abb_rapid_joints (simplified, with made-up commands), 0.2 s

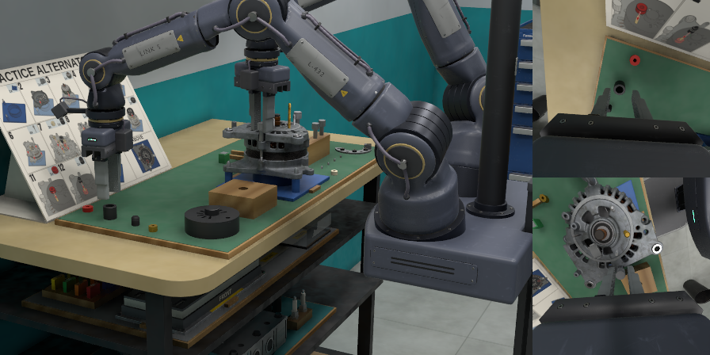R joints -47 41 -8 83 -11 70 153, 418 75 152, 0 -1 -100, -96 29 0, 22. L joints 3 46 -16 62 -9 68 1, 590 349 67, 0 0 -100, 20 -98 0, 38. Torso joints 497. Base. Camera -387 1596 547, 44 -85 -28, -89 -46 1
T_ROB_R: MoveAbsJ [-47.3,41.2,-7.8,82.8,-10.8,70.1,152.6], v10, fine, tool0;
T_ROB_R: g_MoveTo 21.8;
T_ROB_L: MoveAbsJ [2.9,45.7,-15.8,62.2,-8.9,68.3,1.1], v10, fine, tool0;
T_ROB_L: g_MoveTo 38.3;
Set_torso [497.4];
Set_base [0.0,0.0,0.0];

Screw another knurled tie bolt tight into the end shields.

T_ROB_R: MoveAbsJ [-43.4,40.9,-1.7,82.7,-14.9,70.9,128.0], v150, fine, tool0;
T_ROB_R: g_MoveTo 29.8;
Set_base [0.0,0.1,0.0];
